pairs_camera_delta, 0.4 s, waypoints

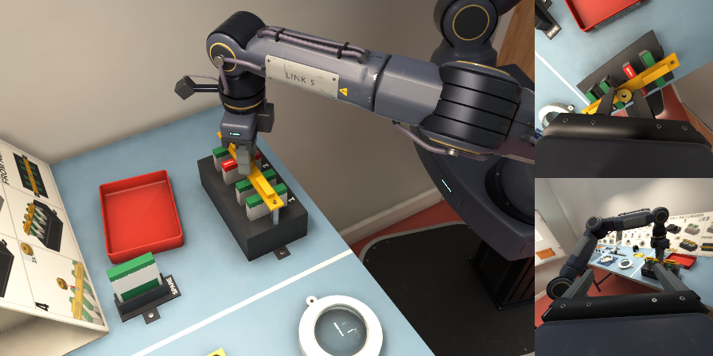R 256 -364 895, -35 79 -51, -91 -16 37, 110. L -33 -33 876, 3 68 73, 19 -72 66, 34. Camera 1603, -3 -68 -73

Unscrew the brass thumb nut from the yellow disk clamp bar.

L: position x=+0 y=+0 z=+0 rotation rx=+0.0 ry=-0.3 rz=-0.4 grip=-34
